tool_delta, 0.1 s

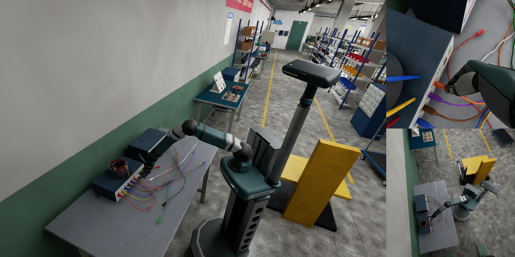R -301 1051 1007, -61 67 -43, 29 69 66, 0, tips 12 45 124, 16 53 126, 7 44 68. Base. Camera 1108, 4 51 86, 100 -8 0

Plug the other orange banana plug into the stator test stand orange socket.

R502497502501501499505t503485500i499510499m500500506 B500500500
